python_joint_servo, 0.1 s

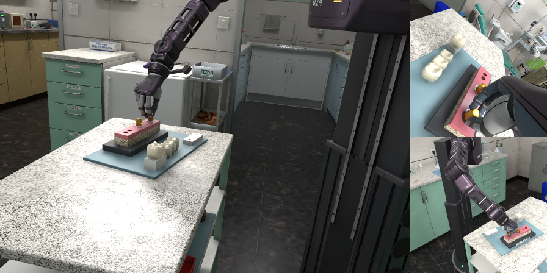R joints 75 72 -128 85 -22 18 86, 398 -364 81, -1 -2 -100, 71 70 -2, 7, tips 12 30 104, 20 50 105, 5 50 105, -8 35 47, -18 35 43. Torso joints 863. Base. Camera 576 609 360, -32 -89 -32, -95 31 8
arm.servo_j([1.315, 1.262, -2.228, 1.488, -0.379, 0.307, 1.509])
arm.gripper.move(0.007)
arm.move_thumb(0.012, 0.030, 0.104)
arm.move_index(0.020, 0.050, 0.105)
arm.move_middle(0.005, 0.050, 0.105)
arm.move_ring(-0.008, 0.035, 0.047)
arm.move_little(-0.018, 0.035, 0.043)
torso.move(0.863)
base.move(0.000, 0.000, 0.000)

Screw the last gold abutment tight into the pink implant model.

arm.servo_j([1.457, 1.276, -2.440, 1.711, -0.191, -0.193, 1.760])
arm.gripper.move(0.000)
arm.move_thumb(0.016, 0.045, 0.099)
arm.move_index(0.019, 0.043, 0.102)
arm.move_middle(0.005, 0.043, 0.102)
arm.move_ring(-0.008, 0.035, 0.048)
torso.move(0.862)
